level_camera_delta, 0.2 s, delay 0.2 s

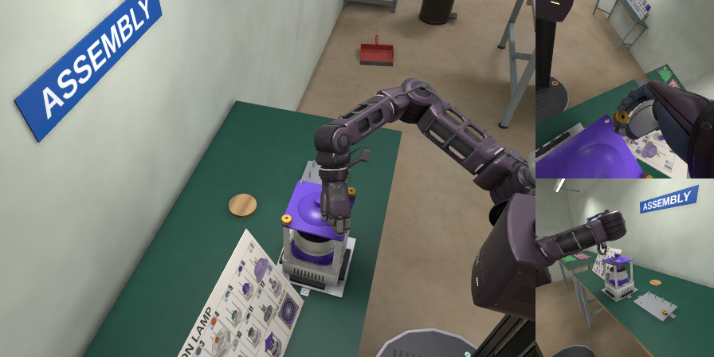R 135 838 605, 0 100 0, 6 0 -100, 19, tips 12 23 104, 20 54 106, 6 55 106, -8 36 47, -18 35 42. Base. Camera 1124, -3 74 67, 100 3 0

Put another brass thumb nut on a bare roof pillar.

R503503500500500500485t501511497i499495499m500493497r500500500l500500500 B500500500
